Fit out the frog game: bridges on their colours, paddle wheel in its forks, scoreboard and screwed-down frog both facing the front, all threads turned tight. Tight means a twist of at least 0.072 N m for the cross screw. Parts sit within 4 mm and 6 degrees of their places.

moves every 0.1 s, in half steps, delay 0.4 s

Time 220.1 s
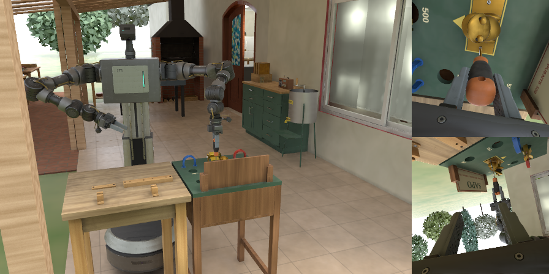C516 R387623707590542488514500599051e268566710 L512648707500600500536500407032e527550758

L500500500500366500500e502510502
L500500500500364500500
L500500500500364500500
L500500500500364500500
L500500498500364500500
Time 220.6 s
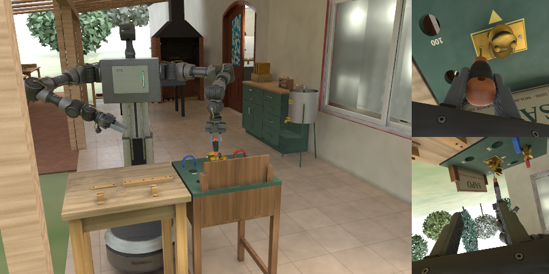C516 R387623707590542488514500599051e268566710 L511647707500600500600500491032e528553760

L500500500500364500500e502508498
L500500500500366500500e500498498
L500498500500366500500
L500496498500364500500e500502498
L500500500500366500500e500500496
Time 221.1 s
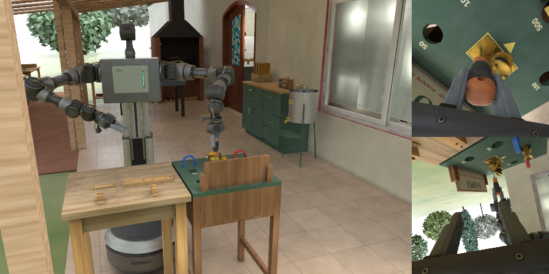C516 R387623707590542488514500599051e268566710 L511647707500600500552500585032e528557760

L500500502500364500500e500492500
L500498500500364500500
L500500502500364500500
L500502500500374500500e500502498
L502506502500412500500
